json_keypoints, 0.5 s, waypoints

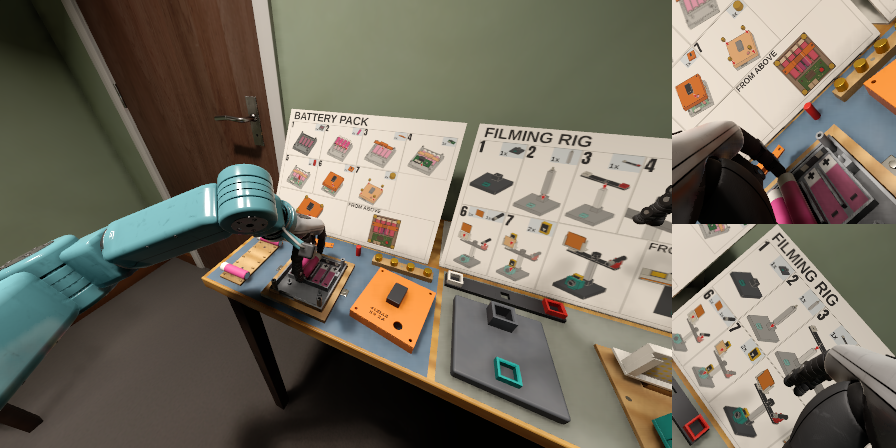R 536 -353 191, 0 0 -100, 100 0 0, 96, tips 15 -12 123, 21 106 124, 4 106 125. L 573 135 29, 0 0 -100, -97 23 0, 46, tips 15 -5 125, 15 -88 125, 6 -45 63. Base. Head 12 36. Camera 257 17 362, 80 16 -58, 20 -98 0
{"right": {"points": [535.5, -353.3, 311.1, 477.7, -353.2, 191.0, 593.7, -353.3, 191.2], "thumb": [15.0, -12.0, 123.1], "index": [21.2, 105.6, 124.3], "middle": [4.0, 106.3, 125.3]}, "left": {"points": [572.4, 135.0, 148.6, 540.4, 143.1, 28.6, 604.9, 127.6, 28.6], "thumb": [14.8, -5.0, 124.6], "index": [14.7, -87.9, 125.2], "middle": [6.5, -44.7, 62.9]}, "base": [0.0, 0.0, 0.000], "head": [0.201, 0.620]}

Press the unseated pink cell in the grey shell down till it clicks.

{"right": {"points": [535.6, -353.1, 310.9, 477.8, -353.1, 190.8, 593.8, -353.2, 191.0]}, "left": {"points": [572.3, 134.7, 165.5, 545.7, 141.2, 45.6, 598.9, 128.9, 45.5], "thumb": [14.9, -16.6, 124.6], "index": [15.7, -87.9, 125.2], "middle": [6.5, -43.7, 73.9]}, "head": [0.203, 0.621]}
